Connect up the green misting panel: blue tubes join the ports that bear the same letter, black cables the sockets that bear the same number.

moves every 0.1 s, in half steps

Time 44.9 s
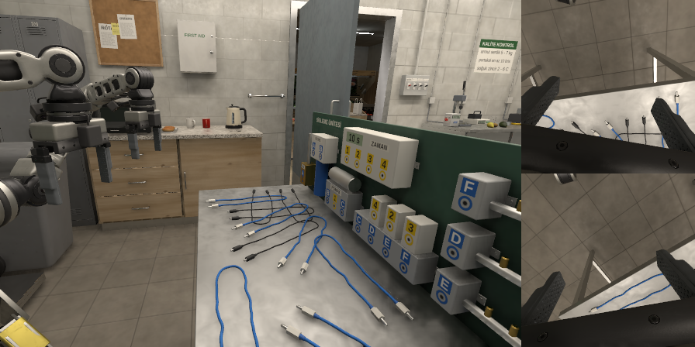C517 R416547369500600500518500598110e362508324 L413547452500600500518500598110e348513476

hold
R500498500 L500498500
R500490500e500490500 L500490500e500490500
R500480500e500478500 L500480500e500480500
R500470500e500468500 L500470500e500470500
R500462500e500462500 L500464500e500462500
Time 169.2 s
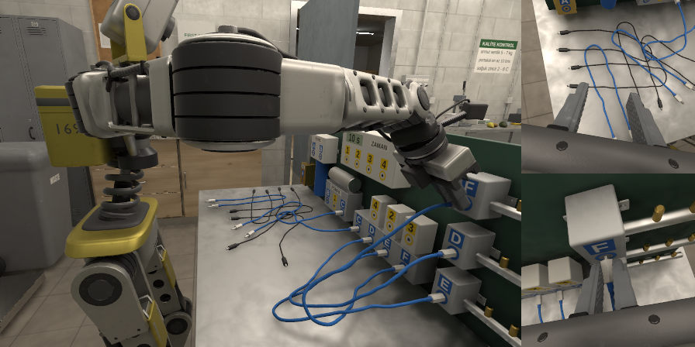C517 R586547359565575514520500402012e493502308 L478544527557581487478500402046e376510530

R529496507501500493500
R534496508502500492500
R537496509
R537496509501498490500
hold
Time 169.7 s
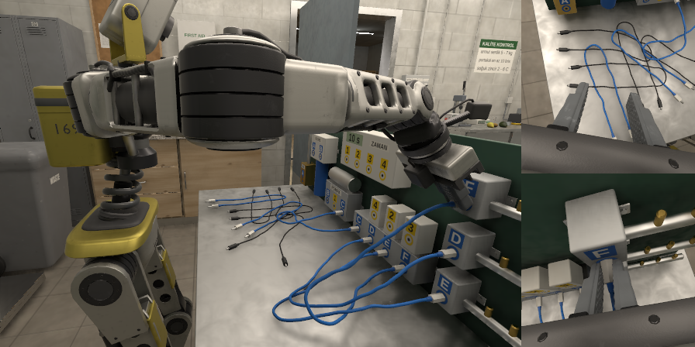C517 R587547359565575513520500402012e494503309 L478543526557581487478500402046e376510530

hold
hold
hold
R522496506503500494500
R514498504502500496500
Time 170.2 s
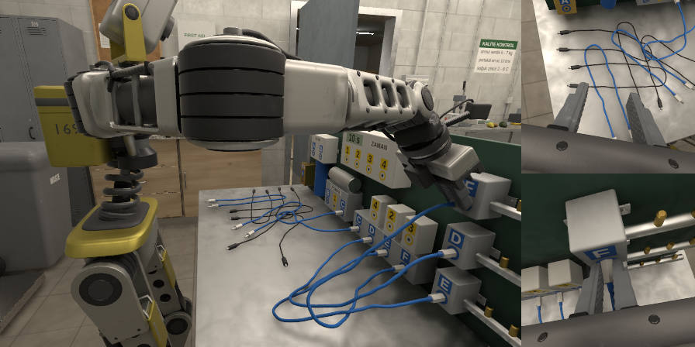C517 R587547359565575514521500402012e494503309 L478544527557581487478500402046e376510530

R505500501501500497500
R497500499500500500500
R496502500
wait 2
R500498500500500500500
hold
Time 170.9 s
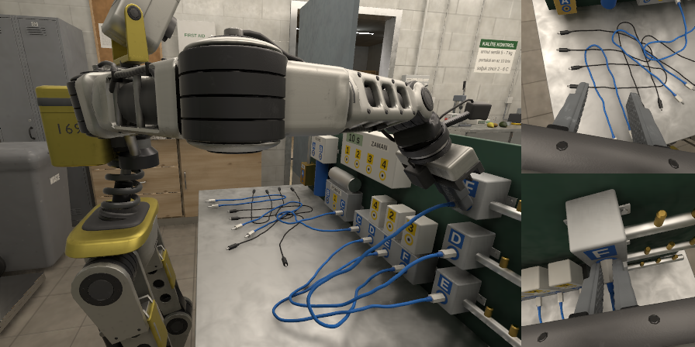C517 R587547359565575514521500402012e494503308 L479544527557581487478500402046e376510530

hold
hold
R496500498500500500510 L503506489500508500500
R495500499498500501512 L507514475499518498500
L512528456499530498500
R500498500500500500506 L515538438499542498500
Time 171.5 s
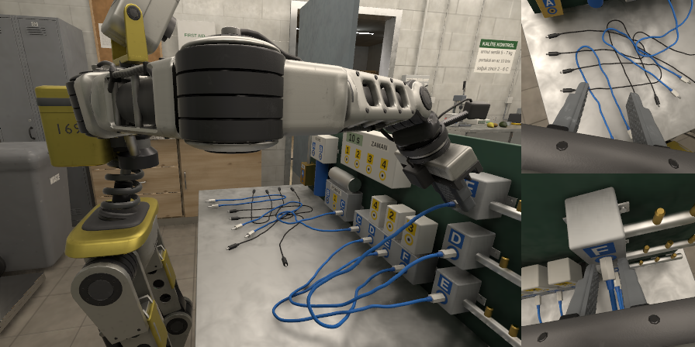C517 R587547359565575513521500402024e493503308 L480547522556581480466500406046e378510531

R495492499 L517546426501550497500
R485480497 L517550421498554497500
R467470494500498500500 L518550418498558497500
R451468487500496500504 L518550418499558498500
R431478475501490502500 L515550418497558499500
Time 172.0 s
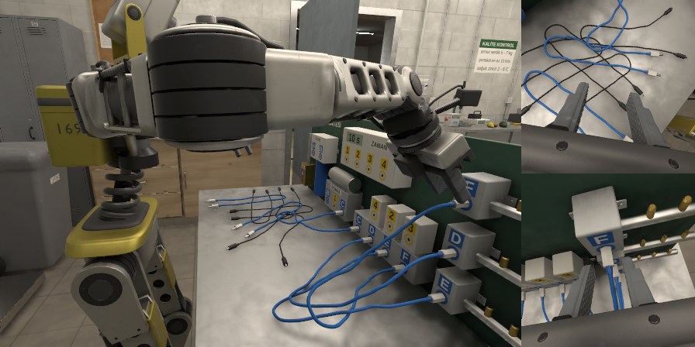C517 R580541357565575514522500402034e488501303 L485560501540579454425500434046e393508538

R413488469500486504503 L515552418497558499500
R399500461499482505500 L516552419496556498500
R393508457499478505503 L516552422496556498500
R390510457499476505500 L514550423497558499500e616506501
R387512456497476506500 L514550423497558499500e623504490
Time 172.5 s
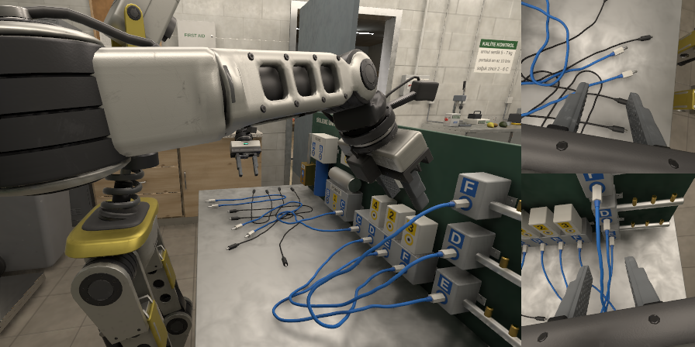C517 R554541346559577524538500408040e465505289 L490574479511577437402500482046e421509542

R387512456497476506500 L515550425497556499500e621516477
R387512456499476507505e383526481 L514552428497556499500e618526465
R396510458499476505500e390530493 L513552426497558499500
R408510463499478505500 L514550428497556499500
R431508472499484505500 L514546432497552499500
